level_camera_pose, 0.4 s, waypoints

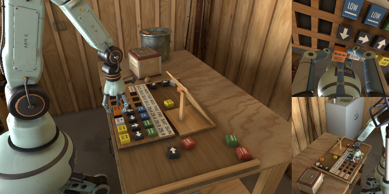R -146 510 726, 0 100 0, 1 0 -100, 39, tips 0 -27 146, 24 14 147, -24 15 146. Base. Camera 586, -2 53 85, 100 4 0
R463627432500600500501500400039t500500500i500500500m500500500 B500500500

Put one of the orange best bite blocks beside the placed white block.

R463630432500600500501500400026t500503499i494496498m505498498
